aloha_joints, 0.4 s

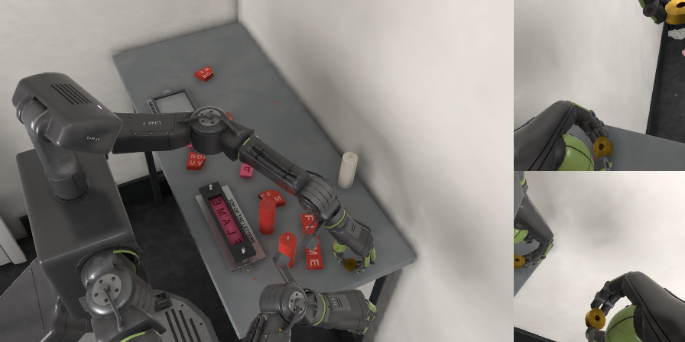R joints 107 90 -101 131 50 -66 59, 441 -382 110, 23 -10 -97, 95 -17 25, 21, tips 15 29 124, 24 66 125, 6 65 124, -10 43 56, -22 42 51. L joints 88 -15 -93 50 75 -53 26, 543 -230 28, 0 0 -100, -71 71 0, 21, tips 15 -30 124, 25 -65 125, 7 -66 125, -10 -40 58, -21 -40 53. Torso joints 292. Base. Camera 78 -719 1116, 27 59 -76, 91 -42 0
[1.539, -0.270, -1.618, 0.875, 1.303, -0.925, 0.457, 0.22, 0.015, -0.030, 0.124, 0.025, -0.065, 0.125, 0.007, -0.066, 0.125, -0.010, -0.040, 0.058, -0.021, -0.040, 0.053, 1.870, 1.568, -1.766, 2.292, 0.867, -1.158, 1.026, 0.22, 0.015, 0.029, 0.124, 0.024, 0.066, 0.125, 0.006, 0.065, 0.124, -0.010, 0.043, 0.056, -0.022, 0.042, 0.051, 0.292, 0.000, 0.000, 0.000]

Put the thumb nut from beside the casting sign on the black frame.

[1.541, -0.264, -1.616, 0.887, 1.300, -0.922, 0.455, 0.06, 0.019, -0.059, 0.112, 0.022, -0.049, 0.120, 0.006, -0.052, 0.119, -0.011, -0.042, 0.056, -0.021, -0.040, 0.052, 1.867, 1.574, -1.768, 2.298, 0.859, -1.147, 1.023, 0.07, 0.017, 0.057, 0.113, 0.021, 0.050, 0.119, 0.006, 0.051, 0.119, -0.010, 0.044, 0.055, -0.021, 0.041, 0.052, 0.292, 0.000, 0.000, 0.000]
